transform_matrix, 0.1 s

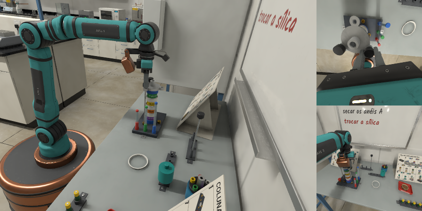R 674 -39 248, 0 0 -100, 24 -97 0, 26. Camera 855 -831 588, -12 87 -49, 98 18 7
matrix: 0.970 0.244 0.000 0.674 0.244 -0.970 0.000 -0.039 0.000 0.000 -1.000 0.248; gripper: 0.026

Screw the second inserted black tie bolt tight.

matrix: 0.964 0.265 -0.001 0.674 0.265 -0.964 0.000 -0.038 -0.001 0.000 -1.000 0.248; gripper: 0.036
